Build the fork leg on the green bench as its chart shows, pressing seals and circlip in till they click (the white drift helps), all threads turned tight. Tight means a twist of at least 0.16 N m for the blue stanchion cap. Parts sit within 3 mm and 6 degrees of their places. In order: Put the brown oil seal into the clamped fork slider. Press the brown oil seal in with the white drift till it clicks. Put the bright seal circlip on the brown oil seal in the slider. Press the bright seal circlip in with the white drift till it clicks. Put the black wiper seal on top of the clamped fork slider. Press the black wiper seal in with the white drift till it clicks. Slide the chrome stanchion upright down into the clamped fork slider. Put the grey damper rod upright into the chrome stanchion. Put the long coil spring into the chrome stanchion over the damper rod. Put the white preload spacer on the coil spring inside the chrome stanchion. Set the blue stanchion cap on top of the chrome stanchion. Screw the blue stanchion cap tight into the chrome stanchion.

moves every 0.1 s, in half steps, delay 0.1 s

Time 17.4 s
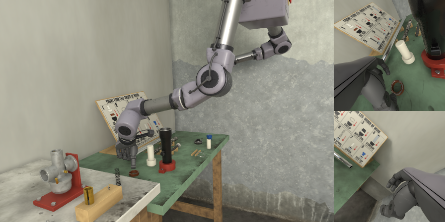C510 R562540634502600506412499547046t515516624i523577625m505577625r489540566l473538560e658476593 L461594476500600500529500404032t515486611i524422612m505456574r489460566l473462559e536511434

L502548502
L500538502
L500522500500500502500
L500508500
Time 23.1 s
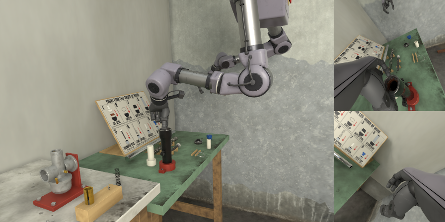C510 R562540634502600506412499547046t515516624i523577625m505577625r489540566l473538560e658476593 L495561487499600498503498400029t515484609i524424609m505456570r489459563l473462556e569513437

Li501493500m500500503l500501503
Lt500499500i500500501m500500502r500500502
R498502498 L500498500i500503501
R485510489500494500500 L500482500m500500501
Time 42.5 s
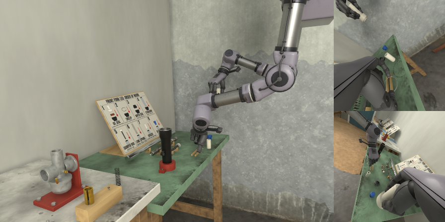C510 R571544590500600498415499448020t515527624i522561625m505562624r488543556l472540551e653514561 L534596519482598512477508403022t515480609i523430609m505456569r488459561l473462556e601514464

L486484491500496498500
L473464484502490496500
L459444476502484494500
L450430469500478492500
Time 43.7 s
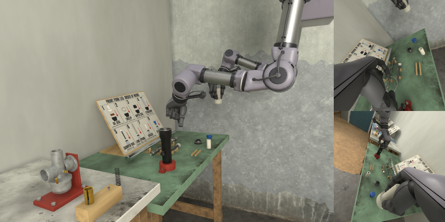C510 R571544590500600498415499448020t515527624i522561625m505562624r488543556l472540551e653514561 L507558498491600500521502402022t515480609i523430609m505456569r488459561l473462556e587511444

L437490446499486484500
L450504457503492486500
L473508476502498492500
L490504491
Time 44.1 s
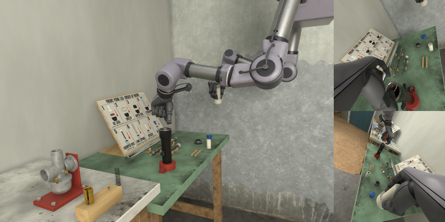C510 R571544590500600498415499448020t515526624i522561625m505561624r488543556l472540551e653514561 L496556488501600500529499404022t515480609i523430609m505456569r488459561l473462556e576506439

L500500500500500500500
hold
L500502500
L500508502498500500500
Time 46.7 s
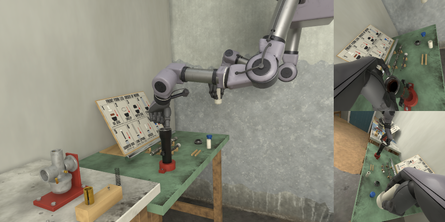C510 R571544590500600498415499448020t515526624i522561625m505561624r488543556l472540551e653514561 L495561488503600498529498404029t515484609i524424610m505457572r489460564l473463558e575507441

Ll500500501
R490500507500502500500 L500490500
R471500518500508500500 L500472500
R446500533500514500500 L506460494
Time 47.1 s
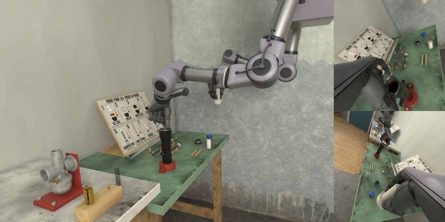C510 R569545592500600498414499450020t515526624i522561625m505561624r488543556l472540551e651513562 L496558488502600498529498404030t515484609i524423610m505457574r489460566l473463559e575506440

R425500546500518500500 L517458489500502500500
R415500553500522500500 L521470487
R415500555500522500500
R421500550502520500500 L502498498
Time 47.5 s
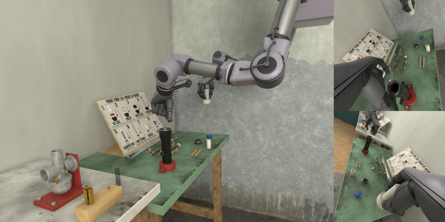C510 R552545602500600497407499463020t515526624i522561625m505561624r488543556l472540551e637510569 L499552486502600498528498404030t515484609i524423610m505457574r489460566l473463559e577506435

R431498544502518502500
R454500525502512502500
R481500513
R496500502
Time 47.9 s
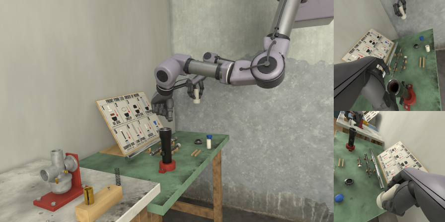C510 R542545609500600498404499471020t514526624i522561625m505561624r488543556l472540551e628506572 L499552485502600498528498404030t515484609i524423610m505457574r489460566l473463559e577506435

hold
hold
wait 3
L498500498
hold
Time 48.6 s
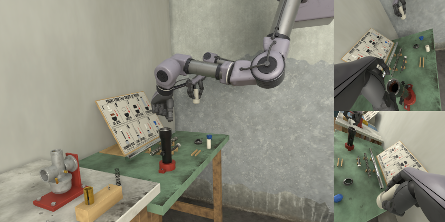C510 R542545609499600498404499471020t514526624i522561625m505561624r488543556l472540551e628506572 L499552485502600498528498404030t515484609i524423610m505457574r489460566l473463559e577506435

hold
hold
B500501501
B499506508
B498516521
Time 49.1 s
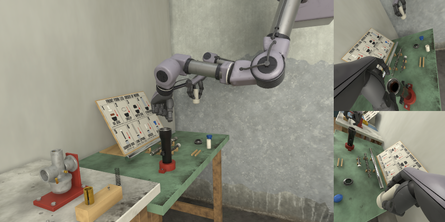C510 R541545608499600498405499470020t514526624i522561625m505561624r488543556l472540551e627506571 L498552484503600498529498404030t515484609i524423610m505457574r489460566l473462559e577506434

B495527536
B493537549
B491545560
B489552569
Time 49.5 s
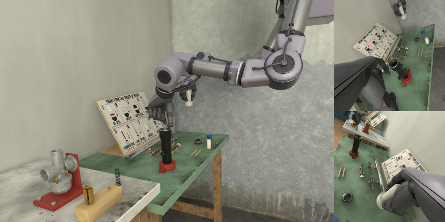C510 R520545573500600498411499455020t514526624i522561625m505561624r488543556l472540551e614506554 L498552444503600499544498410030t515484609i524423610m505457574r489460566l473462559e583506411

B488555573
L502500498 B488555574
B488554574
B489550569
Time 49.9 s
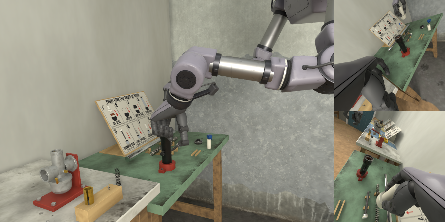C510 R504545528500600498421499439020t514526624i522561625m505561624r488543556l472540551e598506524 L507552397503600499560498420030t515484609i524423610m505457574r489460566l473462559e598506378

B491545560
Rt504526491i499485494m500487494 B493536548
B495526536
B497514521
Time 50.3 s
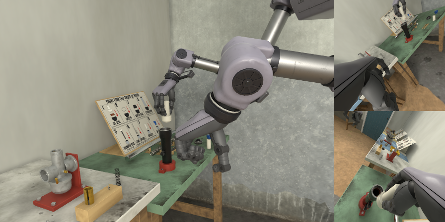C510 R497545490501600498431499428020t515526624i522561625m505561624r488543556l472540551e590506501 L520552361503600500571498430030t515484609i524423610m505457574r489460566l473462559e613506357

hold
hold
hold
hold
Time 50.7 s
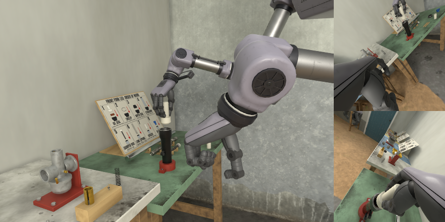C510 R497545489500600498432499427020t515526624i522561624m505561624r488543556l472540551e590506500 L521552360503600500572498431030t515484609i524423610m505457574r489460566l473462559e614506355

hold
R496504492 L500500500
R495508486
R497506488
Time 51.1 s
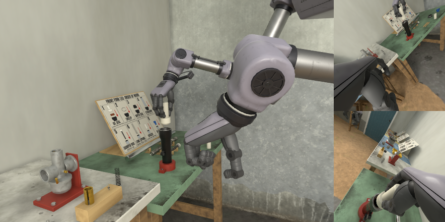C510 R496546487500600498432499427020t515526624i522561624m505561624r488543556l472540551e590506498 L521552360503600500572498431030t515484609i524423610m505457574r489460566l473462559e614506355

hold
hold
hold
hold
R498508502498500500500
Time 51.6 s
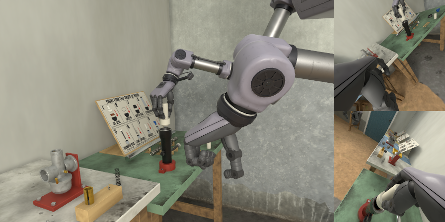C510 R496546486500600498432499427020t515526624i522561624m505561624r488543556l472540551e590506498 L521552360503600500572498431030t515484609i524423610m505457574r489460566l473462559e614506355

R496518504496500500500t502526491
R496520504
R500518502
R500518500
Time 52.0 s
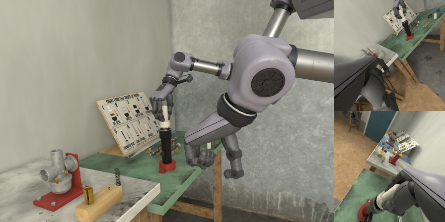C510 R496549487501600496432497427020t515526624i522560624m505561624r488543556l472540551e589506499 L521552360503600500572498431030t515484609i524423610m505457574r489460566l473462559e614506355

R500518500
R500518500
R500516500
R500516500
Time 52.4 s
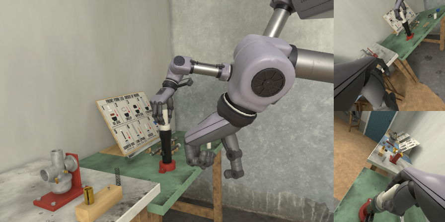C510 R496553487500600496432497427020t515526624i522560624m505561624r488543556l472540551e590506499 L521552360503600500572498431030t515484609i524423610m505457574r489460566l473462559e614506355

R500514500
R502518500
R502524500
R504530500t503529490i499488496m500491496
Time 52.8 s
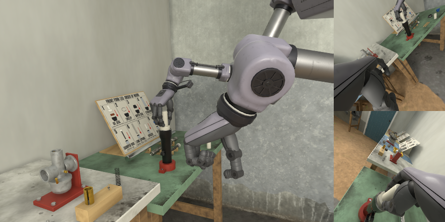C510 R495554487500600496432497427020t515525624i522559624m505560623r488543556l472540551e589506499 L521552360503600500572498431030t515484609i524423610m505457574r489460566l473462559e614506355

R504534500
R506534500
hold
hold
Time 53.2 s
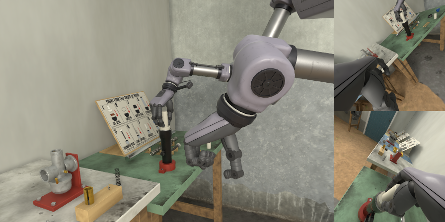C510 R495555487500600496432498427020t515524624i522559624m505559623r488543556l472540551e589506499 L521552360503600500572498431030t515484609i524423610m505457574r489460566l473462559e614506355

R506510500 L510494503502498502500t500504505i500496505
R506484500 L516490509504494506500
R504460500 L513488517504494506500
R498442502 L503488522504494506500
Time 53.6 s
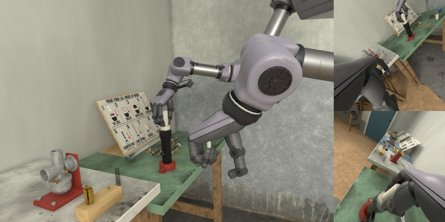C510 R496550486501600496432498427020t514526624i522560625m505561624r488543556l472540551e589506499 L523550362499600502575502434036t515488613i524419614m505457574r489460566l473462559e619506355

R496458502m500488495 L495492516
hold
hold
hold
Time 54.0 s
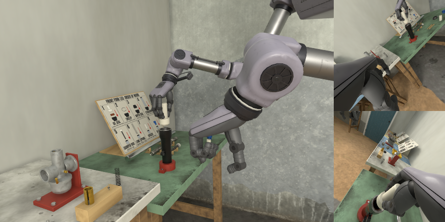C510 R496546487501600496432498427020t514526624i522560625m505561624r488543556l472540551e589506499 L523550364498600502576503435036t515488614i524419614m505457574r489460566l473462559e620507356

hold
hold
L500502502
L500502504
hold
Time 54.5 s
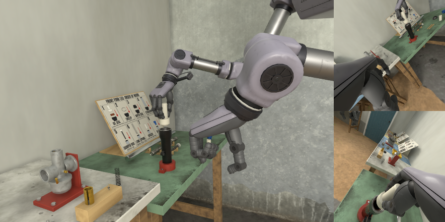C510 R496546487500600496432497427020t514526624i522560625m505561624r488543556l472540551e589506499 L523550364498600502575503434036t515488614i524419614m505457574r489460566l473462559e620507356

hold
Rt504528491i499486495
hold
B500498497
B502494490
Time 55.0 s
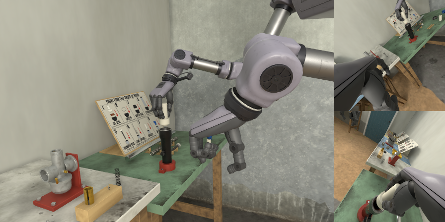C510 R496546487500600496432497427020t515526624i522561625m505561624r488543556l472540551e589506499 L523550364498600502575503434036t515488614i524419614m505457574r489460566l473462559e619507357

B504489480
B506483468
B508478457
B509473449
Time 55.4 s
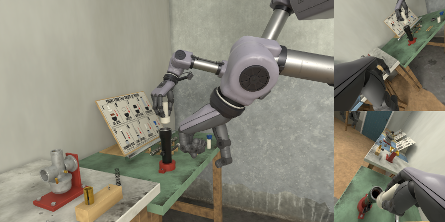C510 R497546502500600496427497432020t515526624i522561625m505561624r488543556l472540551e592506510 L515550377498600503571503429036t515488614i524419614m505457574r489460566l473462559e609507365

B510468440
B511464433
B512461427
B513459423
